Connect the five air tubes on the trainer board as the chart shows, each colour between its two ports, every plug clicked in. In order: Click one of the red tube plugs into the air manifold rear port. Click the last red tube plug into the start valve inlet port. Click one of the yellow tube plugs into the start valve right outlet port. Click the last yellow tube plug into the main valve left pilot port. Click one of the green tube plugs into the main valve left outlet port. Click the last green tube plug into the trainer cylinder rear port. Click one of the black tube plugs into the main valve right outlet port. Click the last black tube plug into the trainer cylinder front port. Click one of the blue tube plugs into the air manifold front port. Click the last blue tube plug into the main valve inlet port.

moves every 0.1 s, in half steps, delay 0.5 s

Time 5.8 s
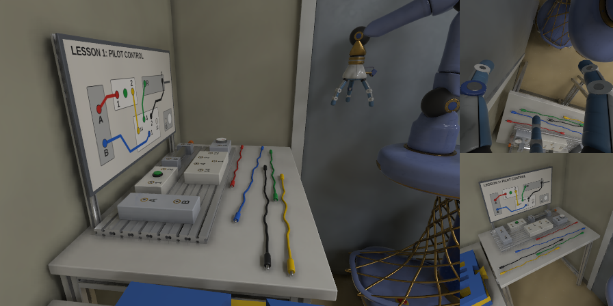C519 R626534521500600500471500404142t500418647i571541647m429541647e691446479

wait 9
R498502500
R489510496504500499500t500506500i495497500m505497500
R476522489509500498500t500512500i490494500m510494500
R464534485513500497500t500511500i490494500m510494500
R457540483517500495500t500509499i491495499m509495499
R449548479522500494500t500506500i491495500m509495500
R444554474524500495500t500505500i490495500m510495500
R444554474522500494500t500506500i490494500m510494500
R448552477521500496500t500507500i490494500m510494500
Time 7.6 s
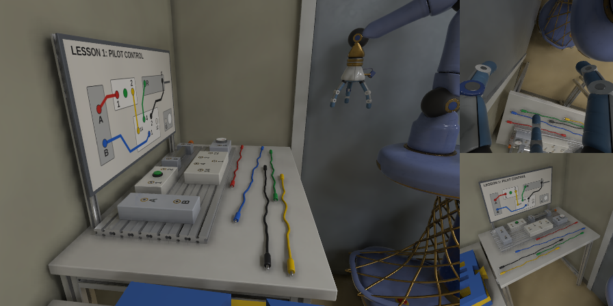C519 R622537519501600504471504404130t500427647i563536647m437536647e687446479

R453546480519500496500t500508500i490494500m510494500
R459540481517500497500t500508500i490494499m510494499
R464532485513500498500t500508500i490494495m510494495
R474526489511500498500t500508500i490494490m510494490
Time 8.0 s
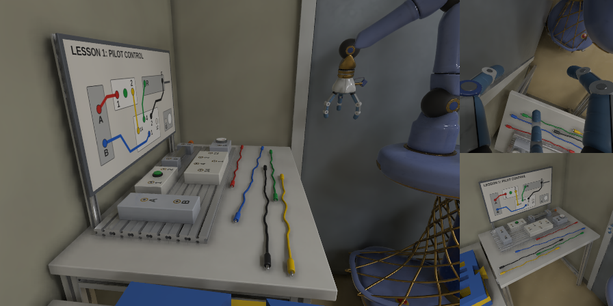C519 R612548515507598520472521406107t500435647i552530647m448530647e671446477

R485514495t500508500i489494487m511494487
Rt500511496i491495491m509495491
Rt500512491i496498495m504498495
Rt500512489i497498499m503498499
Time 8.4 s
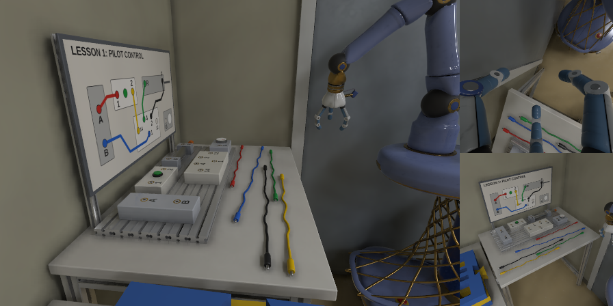C519 R603557512510594531472533410085t500444647i541524647m459524647e660449474

Rt500512490
Rt500508498i495497498m505497498
R500496500t500496503i499500500m501500500
R500484500t500497500e498484498
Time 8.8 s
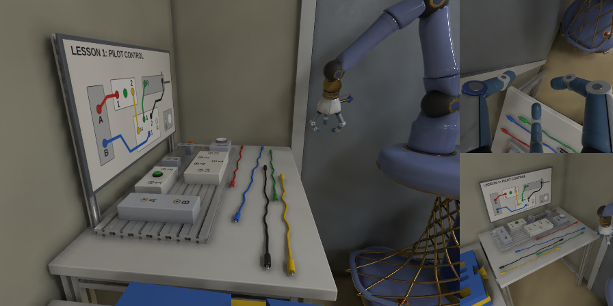C519 R599560510511593536473537411056t500455646i528516634m472516634e654451472

R500468500t500501496i502501501e498466498
R500456500t500505495e500456498
R502452500t500506497i492495496m508495496e502456500
R500456500t500499500i501500500m499500500e500456500
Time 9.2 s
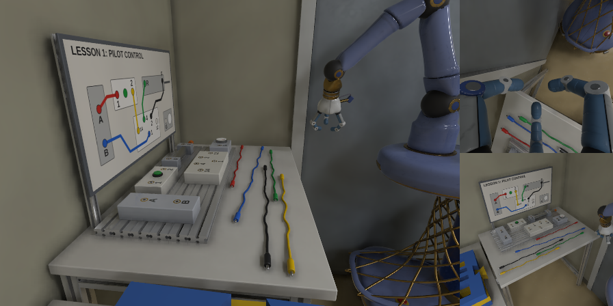C519 R599560510511593536473537411039t500471635i523513632m477513632e654451472

R500470500t500500501i502501500e494466499
R500488500
Rt500501500i502501501
hold
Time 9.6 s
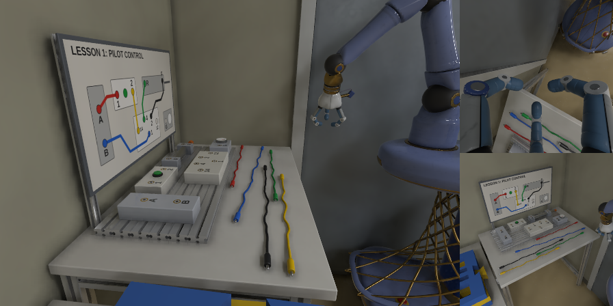C519 R599552510511593536473537411041t500470633i524514633m476514633e655443472

hold
hold
hold
B504502501
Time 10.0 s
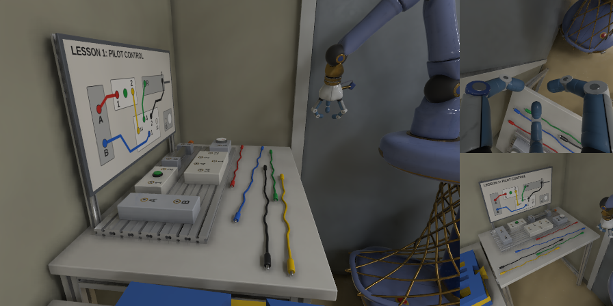C519 R599547510511593536473537411041t500471633i524514632m476514632e654438472

B509505503
B515509505
B521512507
B527515508
B532518510
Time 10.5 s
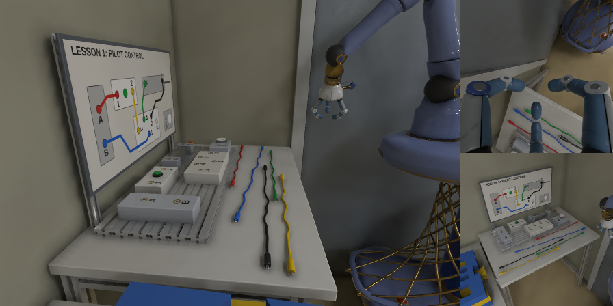C519 R599547510511593536473537411041t500471633i525514633m475514633e653438472

B536520512
B539522513
B543524513
B545526514
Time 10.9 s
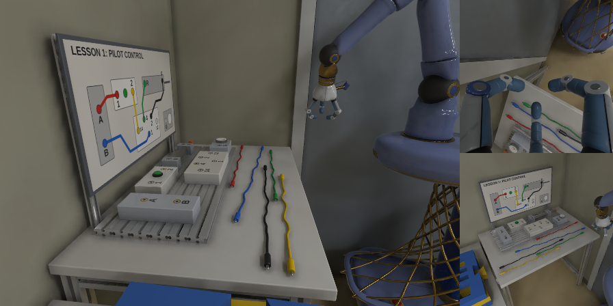C519 R590547507510593536474537411041t500471633i525514633m475514633e647438470

B546526515
B546526515
B546526515
B545526514
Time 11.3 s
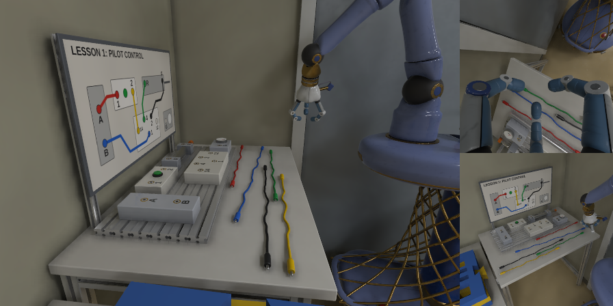C519 R571547499509593536477537410041t500471633i525514633m475514633e631438464

B543525513
B540523513
B536520512
B532518510
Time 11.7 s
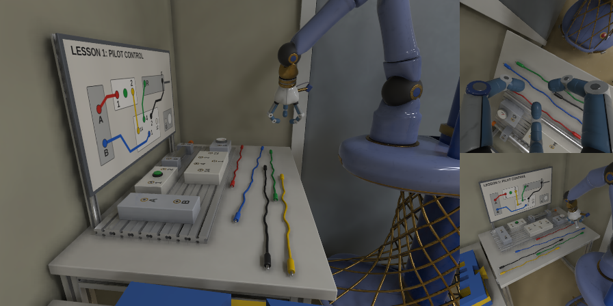C519 R545547487507593537482537409041t500471633i525514633m475514633e604438454

B527515508
B521512507
B515508505
B509505503
